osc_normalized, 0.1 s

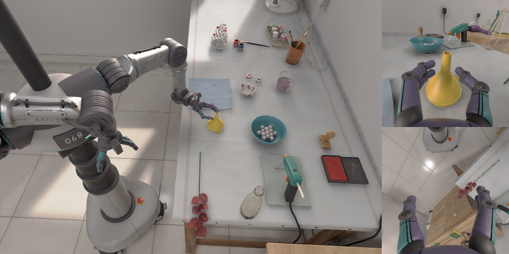R 273 38 323, 0 0 -100, 0 100 0, 83, tips 0 -50 96, 8 49 97, -8 49 97. L 196 480 59, 97 22 -8, 22 -98 0, 28, tips 0 20 96, 8 -20 97, -8 -20 97. Camera 629 -45 869, -44 41 -80, 67 74 0

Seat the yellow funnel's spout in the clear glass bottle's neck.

[0.000, 0.000, 0.000, 0.000, 0.000, 0.000, -1.00, 0.000, 0.000, 0.000, 0.000, 0.000, 0.000, 0.000, 0.000, 0.000, 0.015, 0.002, -0.003, 0.000, 0.000, 0.000, 0.32, 0.000, 0.000, 0.000, 0.000, 0.000, 0.000, 0.000, 0.000, 0.000]
